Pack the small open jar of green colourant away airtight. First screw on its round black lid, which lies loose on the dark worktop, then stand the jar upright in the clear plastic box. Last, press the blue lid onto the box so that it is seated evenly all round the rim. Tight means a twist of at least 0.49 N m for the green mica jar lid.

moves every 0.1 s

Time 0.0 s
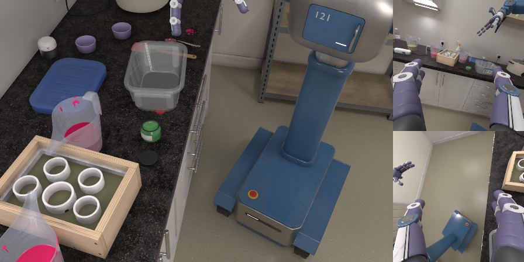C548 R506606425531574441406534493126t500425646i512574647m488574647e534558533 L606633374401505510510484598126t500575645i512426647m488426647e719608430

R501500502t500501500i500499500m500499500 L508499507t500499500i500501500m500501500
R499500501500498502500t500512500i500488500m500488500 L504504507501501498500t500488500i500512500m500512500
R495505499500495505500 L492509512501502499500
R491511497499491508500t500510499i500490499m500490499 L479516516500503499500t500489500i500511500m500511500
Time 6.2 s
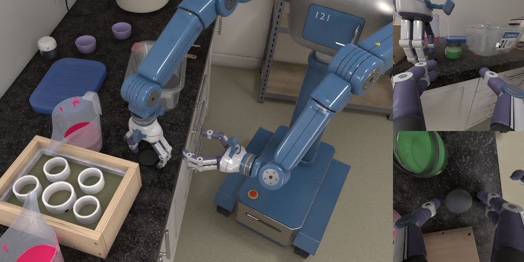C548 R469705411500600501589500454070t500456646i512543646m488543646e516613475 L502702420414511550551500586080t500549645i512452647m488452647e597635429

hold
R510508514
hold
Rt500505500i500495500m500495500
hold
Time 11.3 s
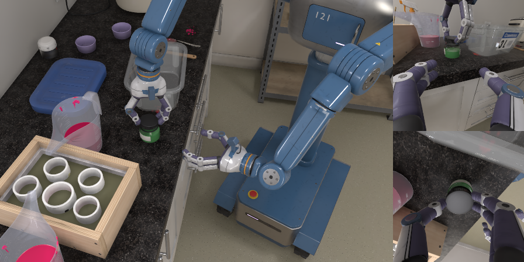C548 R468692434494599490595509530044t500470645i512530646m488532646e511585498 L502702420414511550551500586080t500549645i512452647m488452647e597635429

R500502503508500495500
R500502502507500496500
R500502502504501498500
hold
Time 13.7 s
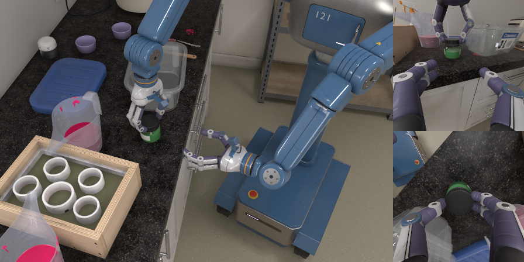C548 R469693433500600500427500431044t500470645i512530646m488532646e512590492 L503702420414511550551500586080t500549645i512452647m488452647e597635429

R500503502501554500500
R500503502501552500500
R500503503500548499500
R500503503500541499500t500534486i500472490
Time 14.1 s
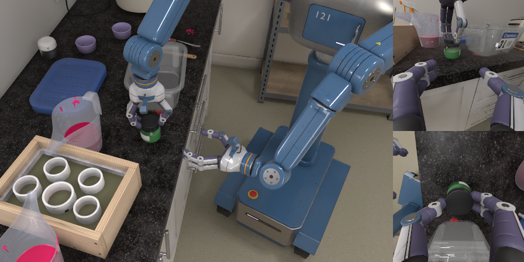C548 R469693433500600500400500504044t500470645i512530646m488532646e512590492 L503702420414511550551500586080t500549645i512452647m488452647e597635429

R499502503500533500500
R500502503500528500500
R500502503500522500500
R500502503500518500500
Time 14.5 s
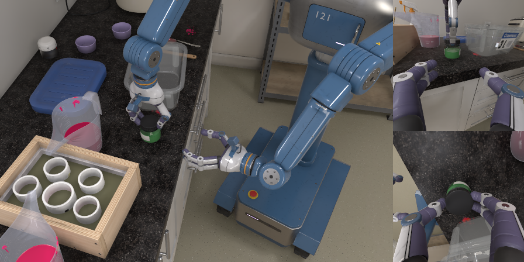C548 R469694433500600501408500540044t500470645i512530646m488531646e512590492 L503702420414511550551500586080t500549645i512452647m488452647e597635429

R500502503500511499500
hold
hold
L502497504
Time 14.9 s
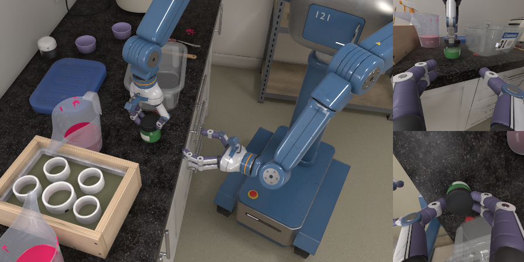C548 R469694433501600501411500546044t500470645i512530646m488531646e512591492 L503702420414511550551500586080t500549645i512452647m488452647e597635429

R500497503e496518485 L502493504e506521495
R500490504e496510485 L502485504e506513495
R500480503e497501486 L502477504e505505495
R500472504e498496486 L503470505e505498496
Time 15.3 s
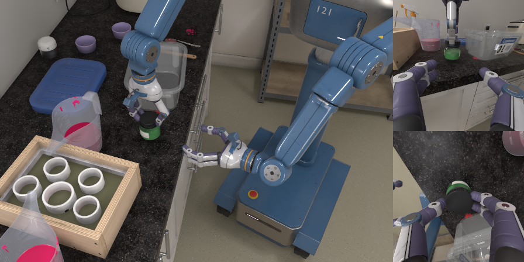C548 R468688433501600501411501546044t500470645i512530646m488531646e512586492 L502696420414511550551500586080t500549645i512452647m488452647e597630429

R501468504e498494486 L503466506e504495496
R501470504e498496485 L503469505e505498495
R501475503e498499484 L502475505e505503495
R500478503e498501483 L502477504e506506494
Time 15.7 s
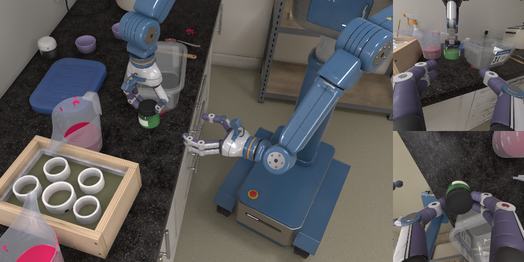C548 R468677433501600500411501546044t500470645i512530646m488531646e512575492 L502685420414511550551500586080t500549645i512452647m488452647e596618430

R500484503e497504482 L502482504e506512494
hold
hold
hold
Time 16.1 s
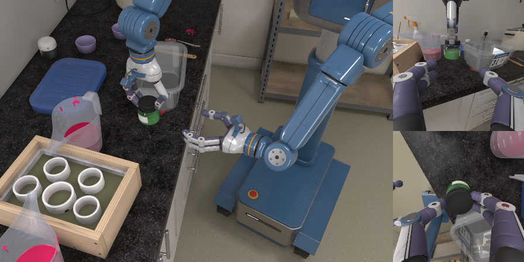C548 R468674433501600500411501546044t500470645i512530646m488531646e511571492 L503682420414511551551500586080t500549645i512452647m488452647e597615429

hold
hold
hold
R504493502500496501500
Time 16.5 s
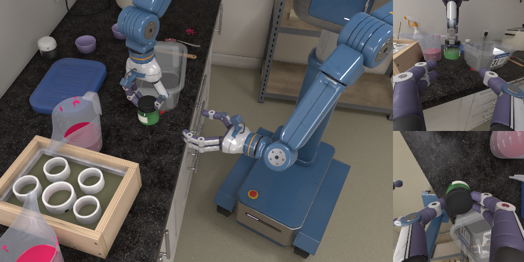C548 R468674433501600500411501545044t500470645i512530646m488531646e512571492 L502682420414511551551500586080t500549645i512452647m488452647e597614429

R509490500500491502500
R524491495499487502500
R538495490499484501500
R548497486500483500500
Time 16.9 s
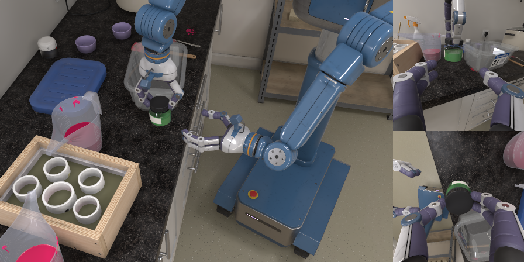C548 R479672429499600500404499526044t500470645i512530646m488531646e518565490 L502682420414511550551500586080t500549645i512452647m488452647e597614429

R551499484500483500500
R547500483500486500500
R539500483500491499500
R530499486499494499500 L502497505501501501500
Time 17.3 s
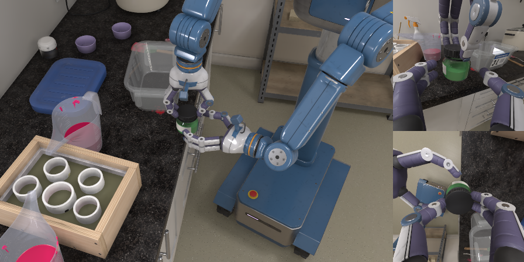C548 R496672423499600500401499510044t500470645i512530646m488531646e532562482 L503682420414511550551500586080t500549645i512452647m488452647e597614429

R523499490499496499500 L502498505
R513498495
R505498499
hold
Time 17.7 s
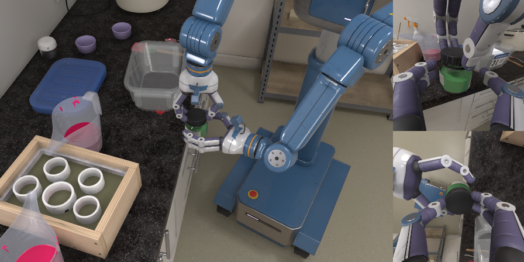C548 R502672419499600500400499506044t500470645i512530646m488531646e537562480 L503682420415510551551500586080t500549645i512452647m488452647e597615429

hold
hold
hold
Lt500494500i500505500m500505500
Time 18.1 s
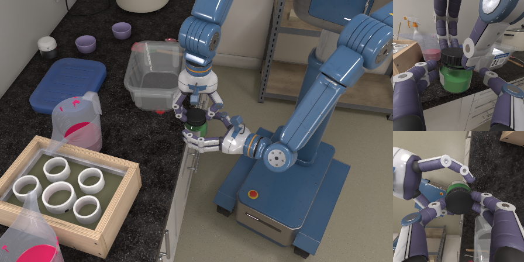C548 R501672419500600500400500507044t500470645i512530646m488531646e537562480 L502682420415510551551500586080t500549645i512452647m488452647e597615429

hold
Li500505500m500505500
Li500505500m500505500
Lt500496500i500505500m500505500
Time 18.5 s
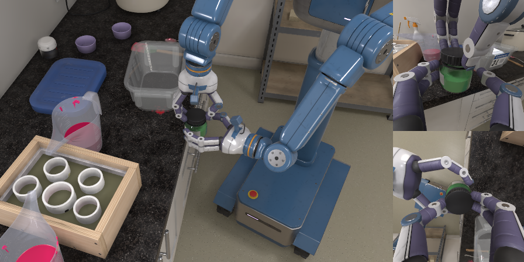C548 R501672419500600500400500507044t500470645i512530646m488531646e537562480 L502682420415510551551500586068t500543645i512458647m488458647e597615429

Lt500496500i500505500m500505500
Lt500495500i500505500m500505500
Lt500495500i500505500m500500499
R501498502500500500500 Lt500495500i500500499m500499500
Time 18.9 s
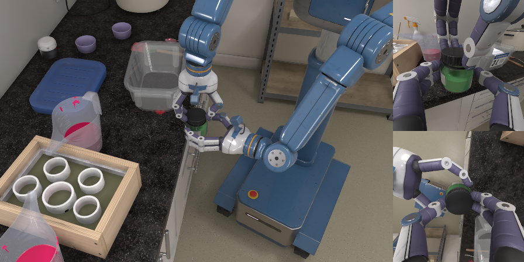C548 R502672419500600500400500507044t500469645i512529646m488531646e537562480 L502682420415510551551500586060t500538645i512462647m488461647e597615429

R501498501500502500500 Lt500495500i500499500
R501499501500512500500 Lt500495500
R502499501500522500500 Lt500495500
R502499502500529500500 Lt500495500
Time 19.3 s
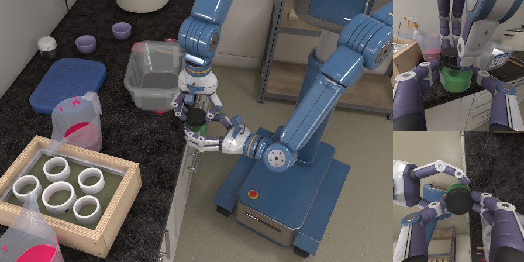C548 R501672419500600500404500528044t500470645i512530646m488531646e537563480 L502682420415510551551500586056t500533646i512460647m488459647e597615429

R501499502500531500500 Lt500488497i500511499m500511499
R501499502500531500500 Lt500475492i500522496m500522496
R501499502500532500500 Lt500465485i500530493m500531493
R501499502500533501500
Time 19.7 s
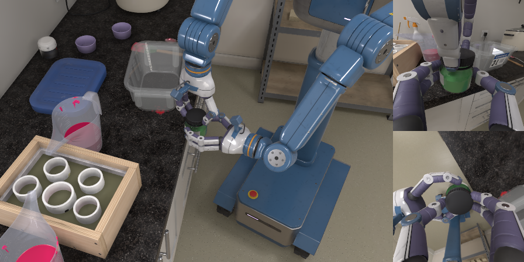C548 R501672419500600500423500563044t500469645i512530646m488531646e536563480 L502682420415510551551500586052t500531645i512462647m488461647e597615429

R501498502500534501500 Lt500464484i500531492m500531492
R501498502499531500500
R501498502499526500500 Lt500465485
R501498502500521500500
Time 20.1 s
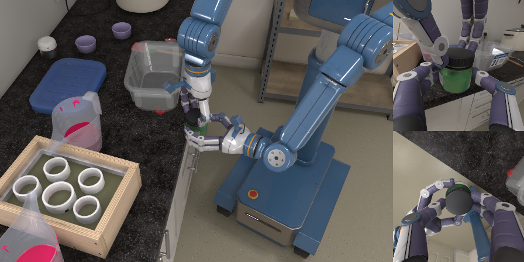C548 R501672419500600500460500592044t500470645i512529646m488531646e536563480 L502682420415510551552500586051t500530644i512462647m488461647e597615429

R501499502500518500500
R501499502500511500500
hold
R502498502 Lt500468487i500534490m500534490
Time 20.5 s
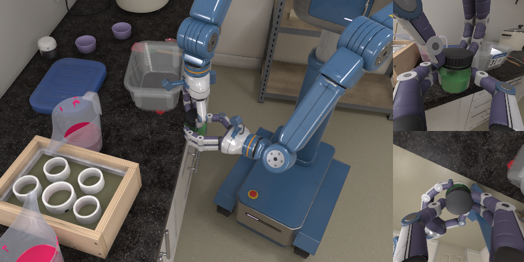C548 R501672419500600500471500596044t500470645i512530646m488531646e536563480 L502682420416510553553500585051t500528644i512460647m488460647e597616429

hold
Lt500475492i500526494m500526494
R502498502500501501500 Lt500491498i500509499m500509499
R502497502500499501500 L503497502t500501500i500499500m500499500
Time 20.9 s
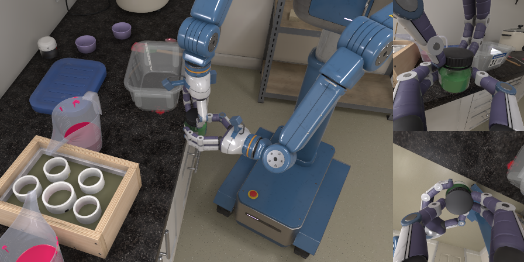C548 R501672419500600500469500595044t500470645i512530646m488531646e536563480 L503682420416510553553500585053t500529644i512460648m488459647e597616429

R501497502500498500500 L504497502t500503500i500497500m500497500
R501495502500498500500 Lt500504500i500495500m500495500
R501484502500501500500 L503497504t500521500i500485499m500485499
R500473505500504500500 L505497503t500522501i500489499m500487499
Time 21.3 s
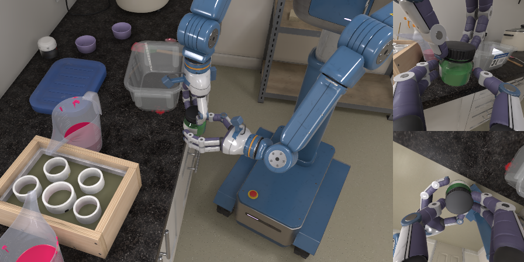C548 R501668419500600500468500595044t500470645i512530646m488531646e537562481 L503682419415510551551500586075t500542645i512451647m488450647e597615429

R495467516500505500500 L513494499t500515501i500496499m500495499
R488470530500504500500t500534487i500471489m500470490 L521490494t500504501m500503500
R481478542 L532487488499502500500m500504500
R477489549 L540486485499504499500
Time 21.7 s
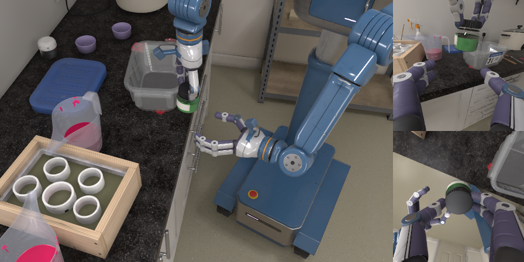C548 R495658432500600500473500596044t500469645i512529646m488531646e533553492 L513679414415511552552500585085t500551646i512450647m488449647e600610426

R475497552 L542486486497508497500
R475501551 L538489493496513495500
R474502553 L532491497496514494500
R474503555 L525493501496513495500
